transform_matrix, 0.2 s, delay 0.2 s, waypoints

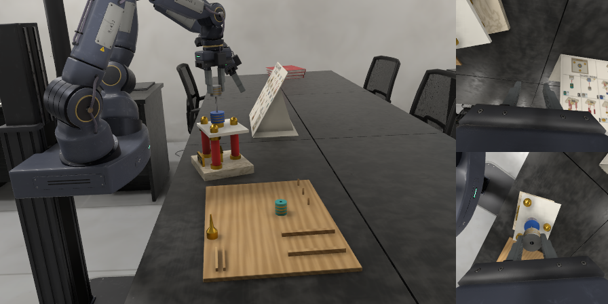R 407 90 271, 0 0 -100, 79 62 0, 34. L 490 301 236, 44 3 -90, -6 100 0, 46. Base. Camera 472 -1220 483, -3 95 -31, 100 1 -6
right matrix: -0.617 0.787 0.003 0.407 0.787 0.617 0.003 0.090 0.000 0.004 -1.000 0.271; gripper: 0.034
left matrix: -0.894 -0.057 0.444 0.490 -0.050 0.998 0.028 0.301 -0.445 0.003 -0.895 0.236; gripper: 0.046
base: 0.000 0.000 0.000

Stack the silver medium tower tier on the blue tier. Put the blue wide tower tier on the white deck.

right matrix: -0.617 0.787 -0.003 0.406 0.787 0.617 0.000 0.089 0.002 -0.002 -1.000 0.269; gripper: 0.028
left matrix: -0.894 -0.057 0.444 0.490 -0.050 0.998 0.028 0.301 -0.445 0.002 -0.895 0.236
